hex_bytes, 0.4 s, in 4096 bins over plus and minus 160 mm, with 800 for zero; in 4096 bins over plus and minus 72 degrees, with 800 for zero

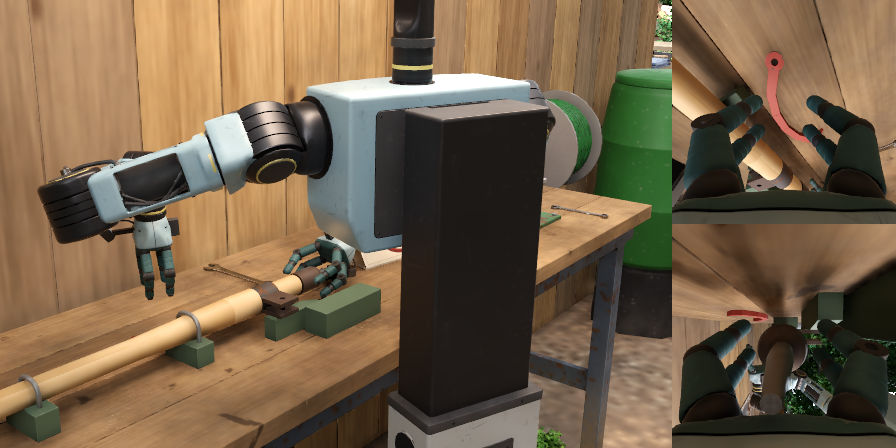R -58 622 1618, -59 45 -67, 75 0 -66, 68, tips 19 -42 131, 19 42 131, -19 42 131, -19 -42 131. L -329 569 1460, 2 100 7, -34 -6 94, 45, tips 19 31 131, 19 -30 131, -19 -30 131, -19 30 131. Base. Camera 681, 0 30 96, 100 0 0

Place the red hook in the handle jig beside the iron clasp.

7108195D67F58247DC6478008008008008008008008008008008008008CF7849B983181688A95B800800800800800800800800800800800800800800800
